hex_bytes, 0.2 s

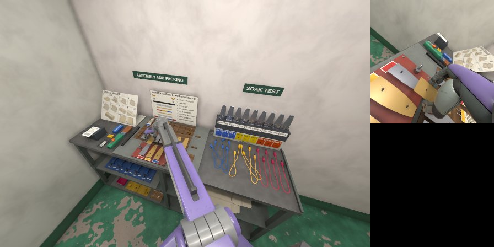R -270 731 715, -1 100 4, -95 -3 32, 39, tips 15 19 122, 24 74 123, 7 74 123, -8 31 76, -18 32 68. Base. Camera 1618, 0 62 78, 100 0 0

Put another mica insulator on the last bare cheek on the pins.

A0E8947DC8008008009CA800800800800800800800800800800800800800800800800800800
